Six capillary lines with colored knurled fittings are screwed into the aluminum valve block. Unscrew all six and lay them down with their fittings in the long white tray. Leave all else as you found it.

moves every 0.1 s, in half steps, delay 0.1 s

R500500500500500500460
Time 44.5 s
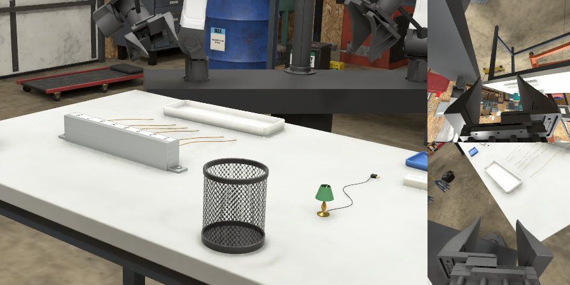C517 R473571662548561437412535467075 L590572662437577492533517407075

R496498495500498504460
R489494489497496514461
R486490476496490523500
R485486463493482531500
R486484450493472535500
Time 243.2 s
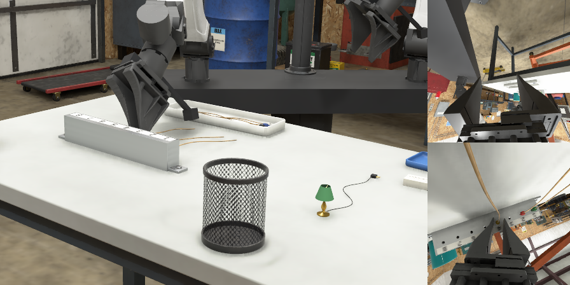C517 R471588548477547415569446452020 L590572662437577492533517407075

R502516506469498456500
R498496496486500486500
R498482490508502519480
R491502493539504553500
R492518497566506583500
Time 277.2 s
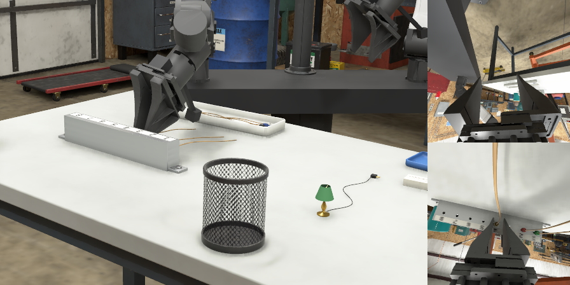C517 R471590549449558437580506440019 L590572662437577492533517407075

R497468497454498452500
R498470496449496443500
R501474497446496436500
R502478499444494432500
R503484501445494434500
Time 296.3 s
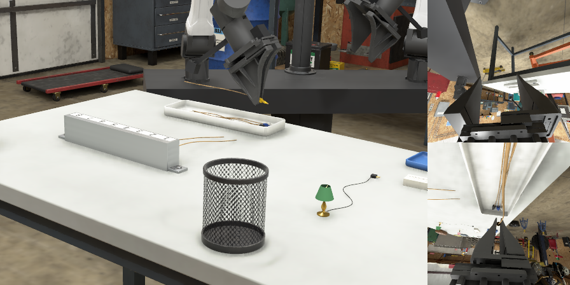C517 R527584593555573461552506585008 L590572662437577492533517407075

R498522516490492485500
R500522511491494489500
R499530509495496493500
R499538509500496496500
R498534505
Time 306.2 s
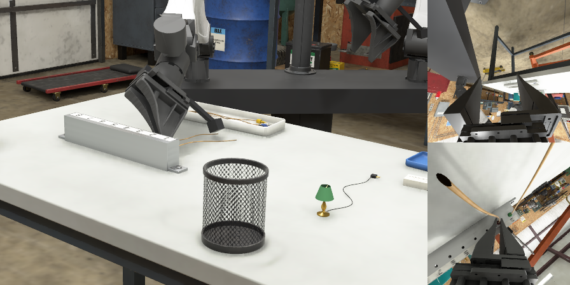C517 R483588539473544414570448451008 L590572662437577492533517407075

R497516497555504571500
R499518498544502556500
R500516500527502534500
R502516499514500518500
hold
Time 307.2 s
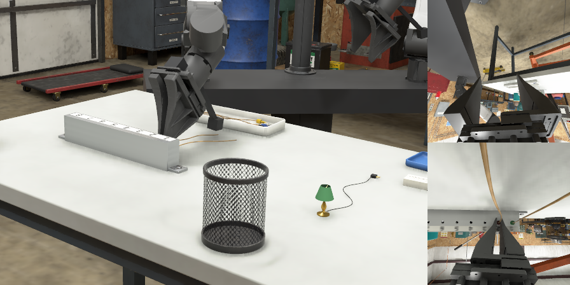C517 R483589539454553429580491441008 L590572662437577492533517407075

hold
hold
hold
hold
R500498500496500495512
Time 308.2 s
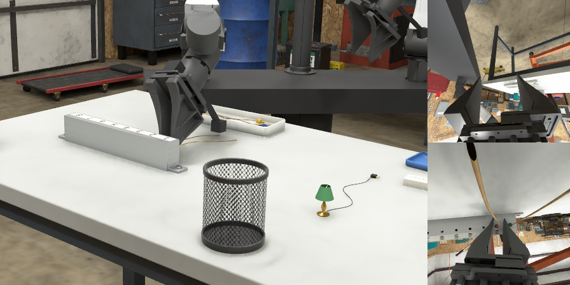C517 R484590540462552424579475443020 L590572662437577492533517407075

R494464496459498456500
R497468497453498448500
R498474496451496442500
R500482500450496440500
R501502502459496446500
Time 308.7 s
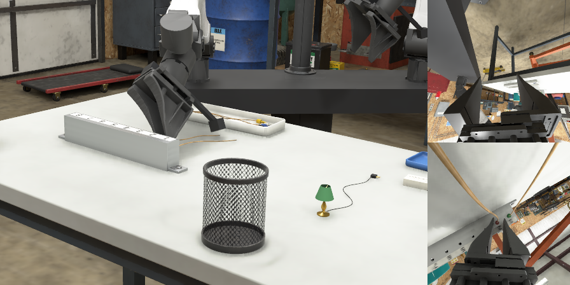C517 R483587539480538410562433459020 L590572662437577492533517407075

R502514504470498458500
R500494494486500486500
R497480488506502515480
R491502493533504545500
R496520495554504569500
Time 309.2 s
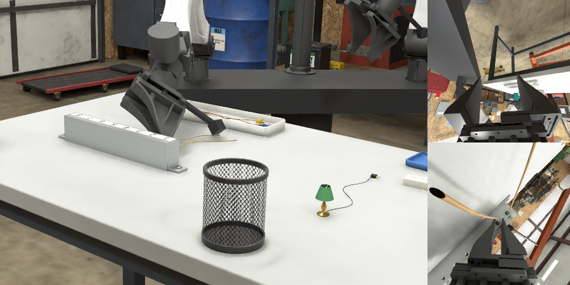C517 R484588539483534408558428462008 L590572662437577492533517407075

R498514494565506586500
R495508493564506589500
R497506497552504570500
R497506499534502547512
R501492497511500517500
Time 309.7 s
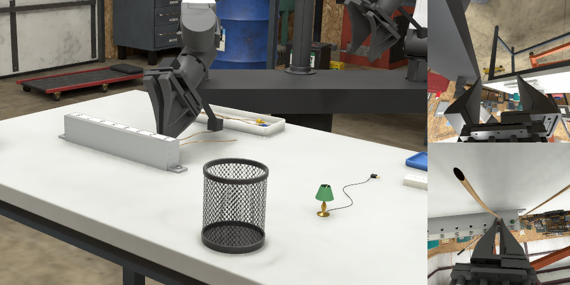C517 R482589539456552427580486441019 L590572662437577492533517407075

R502480499495500498500
R504480500485498484500
R506480504479498476500
R502478504473498470500
R497470499466500464500
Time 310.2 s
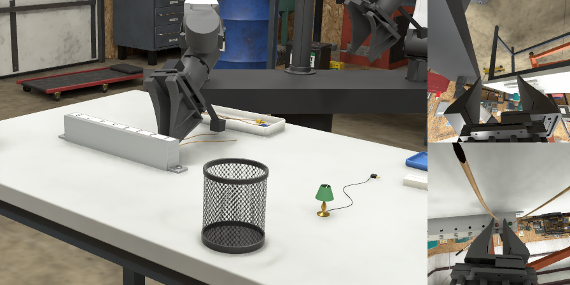C517 R484589540461552424579475443020 L590572662437577492533517407075

R495468498458498454500
R497468497453498448500
R497472499451496442500
R500480500452496440500
R501504502461496447500
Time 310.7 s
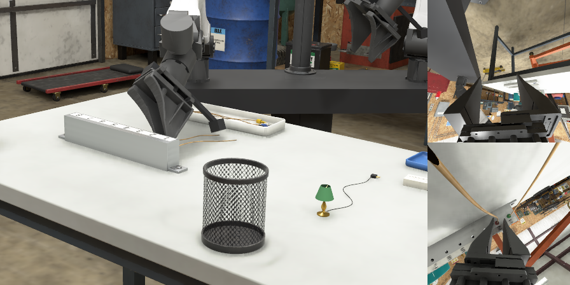C517 R483587539480537409562433459020 L590572662437577492533517407075

R501516502471498460500
R500496494486500486500
R496482491503502514480
R491504493533504545500
R493522494556506570500
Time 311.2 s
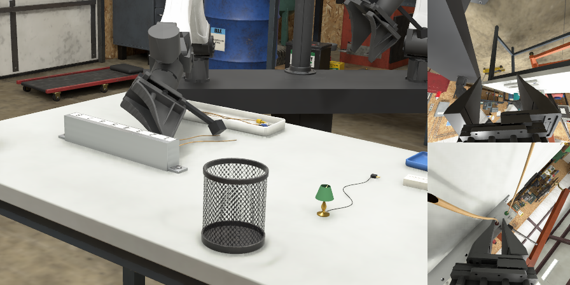C517 R484588539483534408558428462008 L590572662437577492533517407075

R495514493567506585500
R495508493565506586500
R497506497549504569500
R499506498531504546512
R501492497509502518500
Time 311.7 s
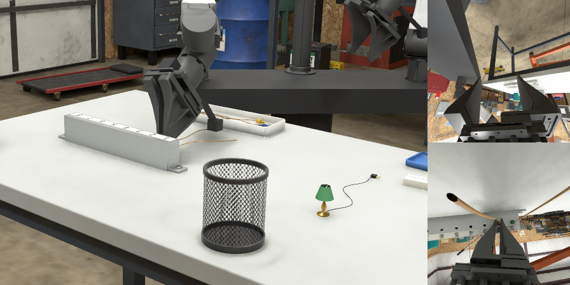C517 R483589539455552427580486441019 L590572662437577492533517407075

R501480497494500496500
R506480500485498484500
R508480503479496476500
R502478506475498469500
R496470502468498463500
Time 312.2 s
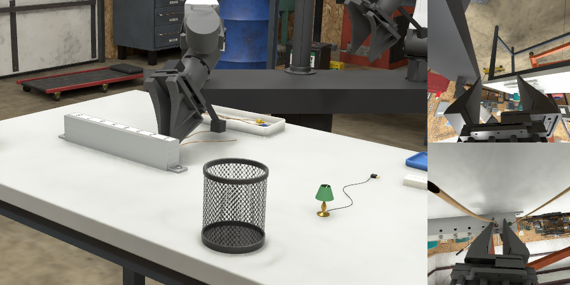C517 R484589540461552424579475444020 L590572662437577492532517407075

R495466498458498454500
R495468498453498448500
R497472499451496442500
R500480500452496440500
R499502503459496447500
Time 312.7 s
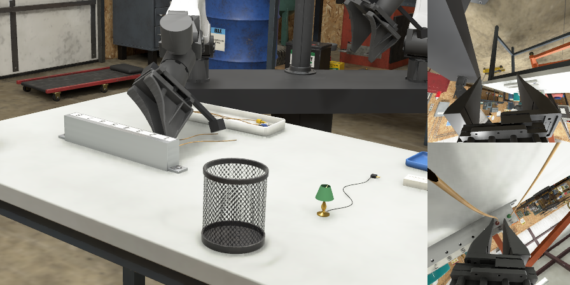C517 R483587539480538410562433459020 L590572662437577492533517407075

R500516504471498460500
R498496494485500484500
R498482490503502512480
R493502494529504540500
R494518496550504564500
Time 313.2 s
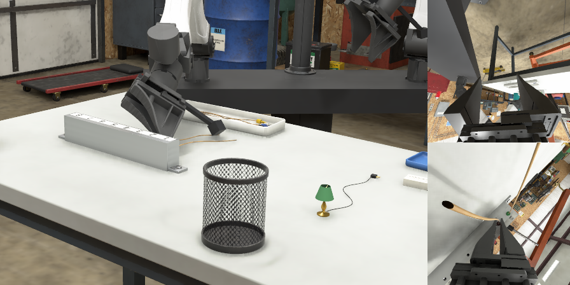C517 R484588539483534407557427463008 L590572662437577492533517407075

R494518496560506579500
R494514496562506583500
R495514498555504571500
R496514500544502556500
R498512501527502534500
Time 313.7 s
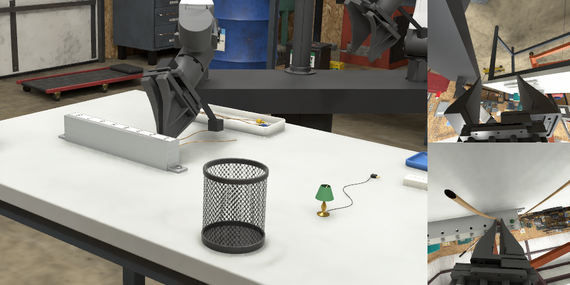C517 R483589539457552426579483442007 L590572662437577492533517407075

hold
R502510499
hold
hold
hold
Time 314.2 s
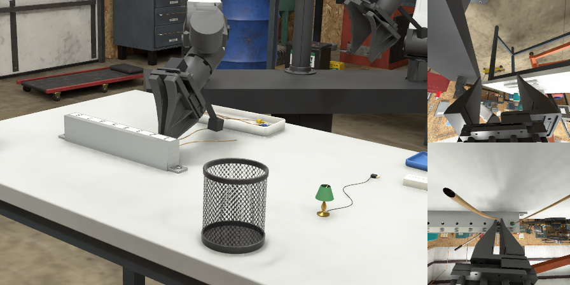C517 R483589539454553429580490441007 L590572662437577492533517407075

R500494500497500497512
R502480499487500490500
R504478500482498482500
R504478505477498475500
R498472501472498468500
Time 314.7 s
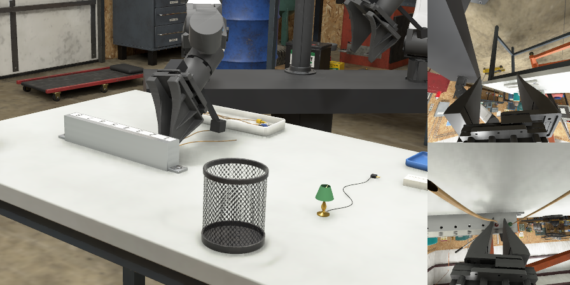C517 R484590540459552425579480442019 L590572662437577492533517407075

R495466498465498462500
R494464496459498456500
R497466497453498448500
R497472499451496442500
R498482501452496440500
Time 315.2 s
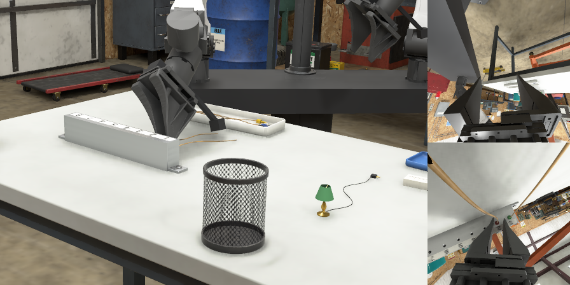C517 R483587539476541412567442454019 L590572662437577492533517407075

R497504503459496447500
R498516505470498458500
R498496496486498486500
R499480492505502513480
R493502494533504545500
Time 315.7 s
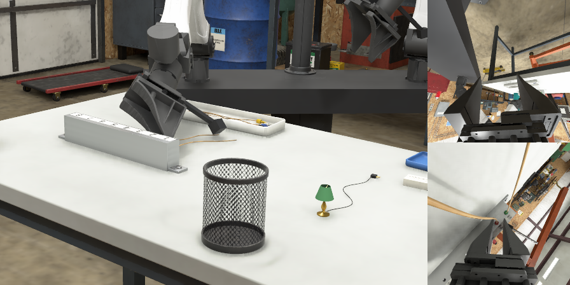C517 R484587540485530406553422466009 L590572662437577492533517407075

R496514495554506569500
R497512493566506588500
R497506493566506590500
R498506494553504571500
R497506497533502545512
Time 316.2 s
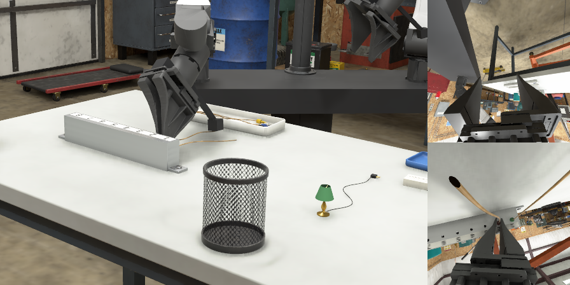C517 R483589539458552425579480442007 L590572662437577492533517407075

R501492497509500516500
R504480498494500496500
R504480500485498484500
R504480505479498476500
R500476504473498470500
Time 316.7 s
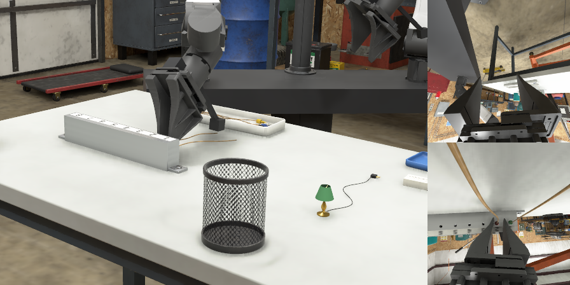C517 R484589540459552425579480443019 L590572662437577492533517407075

R496470500466500464500
R495466498459498456500
R497468497453498448500
R497474499450496440500
R500482500452496440500
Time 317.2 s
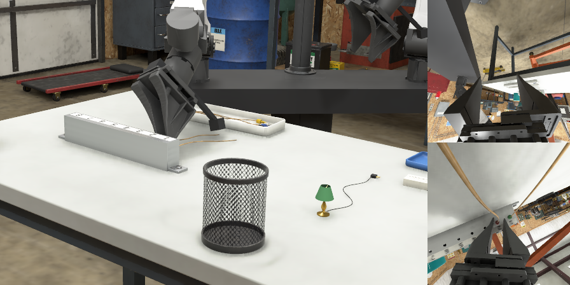C517 R483587540475541412567442454019 L590572662437577492533517407075

R498504501459496446500
R498514501471496460500
R500496494486498486500
R501482491506502515480
R493504494533506545500
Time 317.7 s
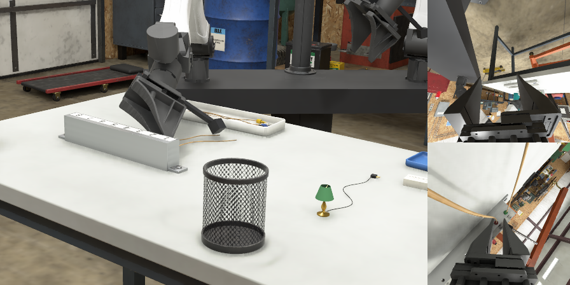C517 R484587539485531406553423466008 L590572662437577492533517407075

R497516493554506569500
R498514494564506584500
R497510493566506588500
R498508496552504570500
R500506500533502545512
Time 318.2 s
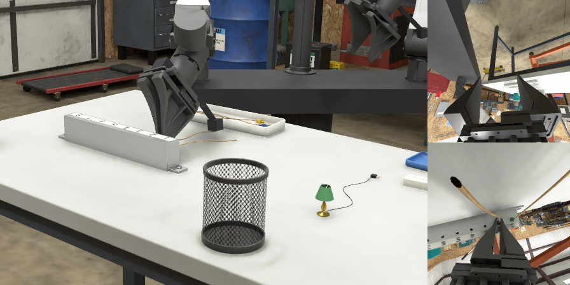C517 R483589539459552425579479442007 L590572662437577492533517407075

R502494499509500518500
R504482500494500496500
R506482500485498484500
R506482504479498476500
R500478504473498470500
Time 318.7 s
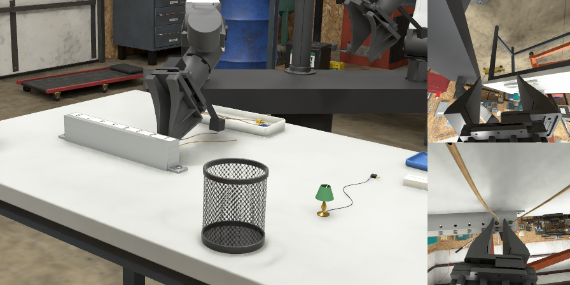C517 R484589540459552425579480443019 L590572662437577492533517407075

R494470500466500464500
R493468499460498456500
R495468498455498447500
R497474499451496442500
R500480500450496440500
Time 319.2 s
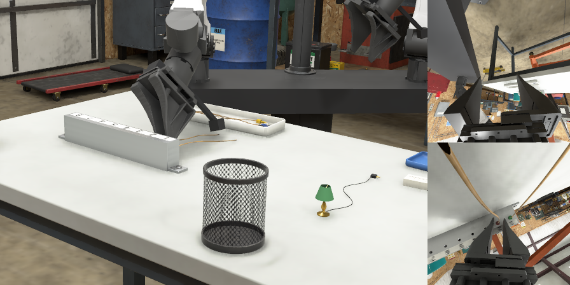C517 R483587540476541412567442454019 L590572662437577492533517407075

R499502503459496447500
R498514505471498460500
R497494499486500486500
R498482494503502512480
R494502496529504540500
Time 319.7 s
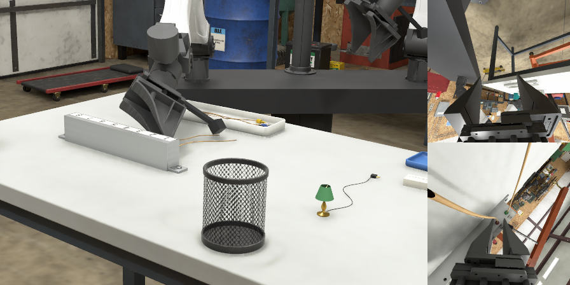C517 R484587540485529406553422467017 L590572662437577492533517407075

R497518497552504563500
R497518499565506580500
R497514499565506581500
R497516499557504572500
R499516503544504556500
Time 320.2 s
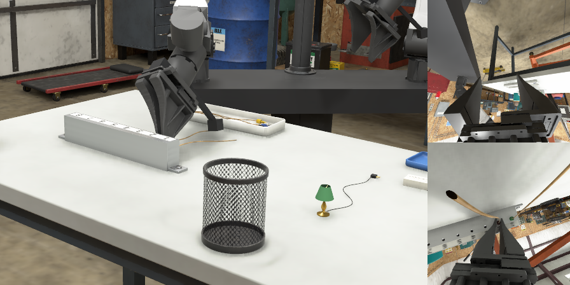C517 R483588539461551423578474443007 L590572662437577492533517407075

R501514502527502534500
hold
hold
hold
hold
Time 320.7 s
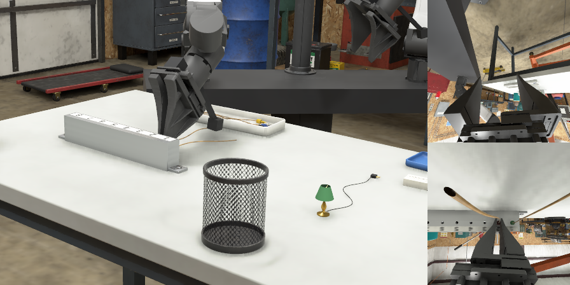C517 R483589539454552428580490441007 L590572662437577492533517407075

hold
R501496502497500497512
R500480500489500489500
R503478503484500481500
R504478505479498474500
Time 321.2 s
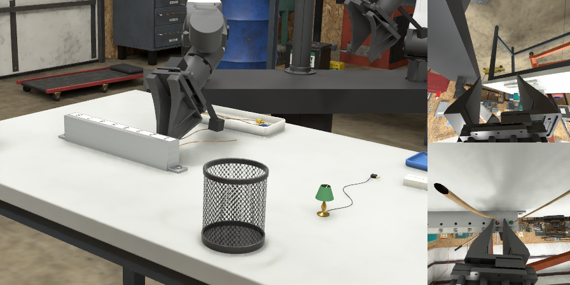C517 R484589539456552427580485442019 L590572662437577492533517407075

R498472501472498468500
R495468498466500464500
R494466496459500456500
R497470497453498448500
R497476499450496440500
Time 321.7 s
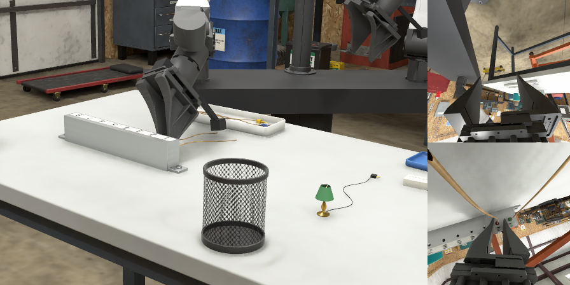C517 R484587540471545415571451450019 L590572662437577492533517407075

R498482501450494440500
R497502503459496447500
R495514504471498460500
R496494495486500486500
R498482490505502513480
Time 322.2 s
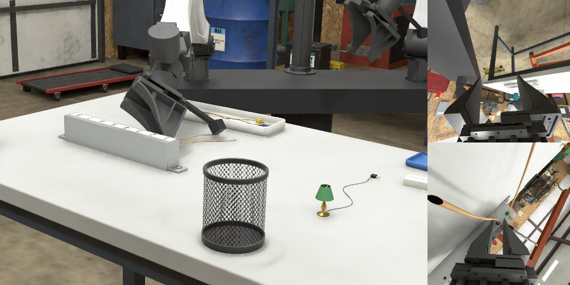C517 R484587539486529405552420468019 L590572662437577492533517407075

R493504494533504545500
R494518491554504569500
R494516491565506586500
R494510491566506590500
R496508495553504571500
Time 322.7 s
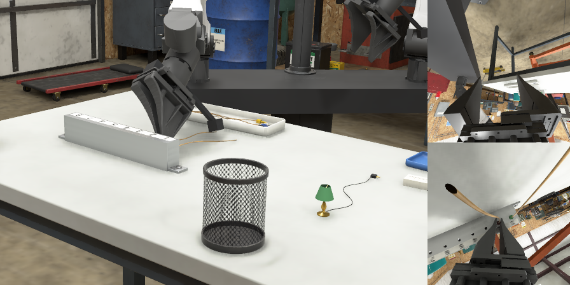C517 R483588539464549421577467445007 L590572662437577492533517407075

R495506498533502545512
R501494497509500516500
R501484497494500496500
R504482498485500484500
R503482503479498476500
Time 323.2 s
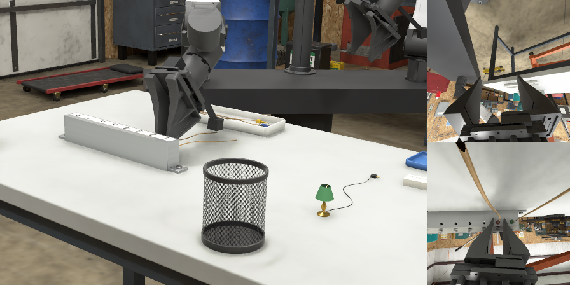C517 R483588539457552426580484442019 L590572662437577492533517407075

R500478504473498470500
R496470502466498464500
R497466497459498456500
R498468496453498448500
R499472498450496440500
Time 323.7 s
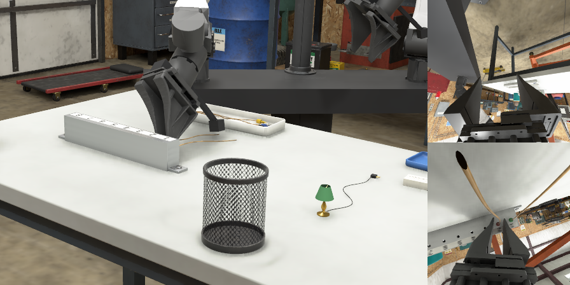C517 R483588539471545415572451450019 L590572662437577492533517407075

R500480500452494440500
R499502503459496447500
R499514503471498460500
R498496494486500486500
R498484490505502513480
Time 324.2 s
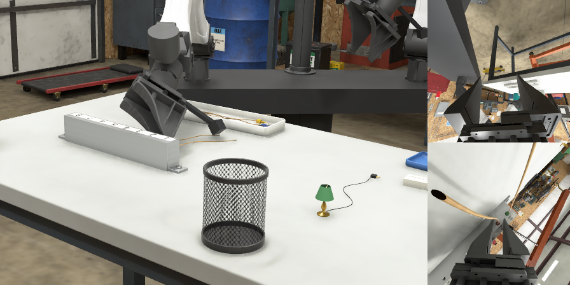C517 R484587539486529405552421468019 L590572662437577492533517407075

R493506494532504543500
R498520494554506569500
R500518494565506586500
R499512492566506590500
R500510496553504571500
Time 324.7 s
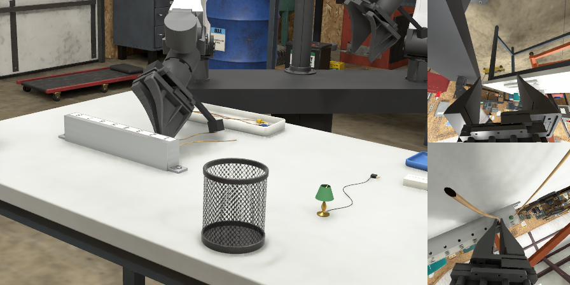C517 R483588539464549421576467445007 L590572662437577492533517407075

R499508498533502545512
R501492497509500516500
R503480497494498496500
R506478498485498484500
R505480502479498476500
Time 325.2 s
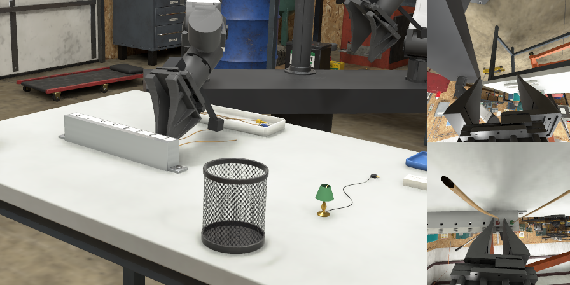C517 R483588539456552426580484442019 L590572662437577492533517407075

R499476503473498470500
R494470500466498464500
R494468500458498454500
R498470501455498447500
R500474500451496442500
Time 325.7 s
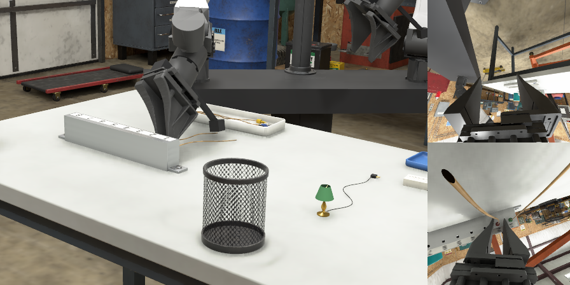C517 R483588540472545415571451450019 L590572662437577492533517407075

R502480499450496440500
R502502504459496446500
R500516504473498459500
R498496496486498486500
R499484492503502512480
